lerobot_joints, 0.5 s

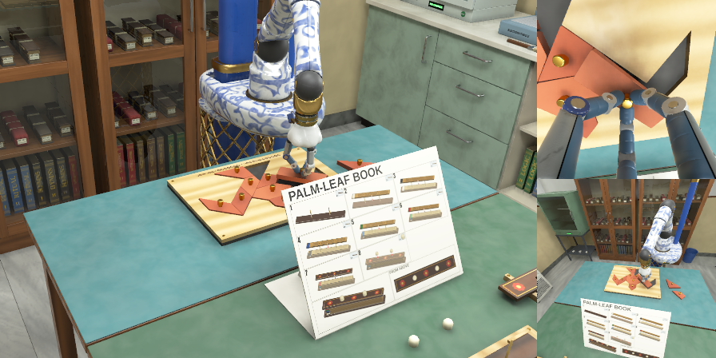R joints 15 36 -9 101 9 48 -79, 489 -162 68, -6 5 -100, 64 77 0, 8, tips 0 -12 146, 11 7 146, -10 6 146. Torso joints 535. Base. Camera 1627 -1029 849, -72 48 -50, 53 85 4
{"j1.pos": 14.6, "j2.pos": 35.9, "j3.pos": -8.9, "j4.pos": 100.8, "j5.pos": 8.8, "j6.pos": 47.9, "j7.pos": -78.7, "grip.pos": 6, "thumb_x.pos": 0.0, "thumb_y.pos": -11.8, "thumb_z.pos": 145.6, "index_x.pos": 11.0, "index_y.pos": 7.1, "index_z.pos": 146.3, "middle_x.pos": -9.9, "middle_y.pos": 6.0, "middle_z.pos": 145.6, "t1.pos": 534.7, "forward.pos": 0.0, "left.pos": 0.0, "turn_left.pos": 0.0}

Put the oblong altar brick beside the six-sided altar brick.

{"j1.pos": 14.6, "j2.pos": 36.6, "j3.pos": -8.8, "j4.pos": 101.1, "j5.pos": 8.8, "j6.pos": 46.8, "j7.pos": -78.8, "grip.pos": 4, "thumb_x.pos": -1.0, "thumb_y.pos": 5.1, "thumb_z.pos": 135.7, "index_x.pos": -11.9, "index_y.pos": -7.1, "index_z.pos": 129.3, "middle_x.pos": 12.0, "middle_y.pos": -4.2, "middle_z.pos": 131.5, "t1.pos": 534.8, "forward.pos": 0.0, "left.pos": 0.3, "turn_left.pos": 0.0}
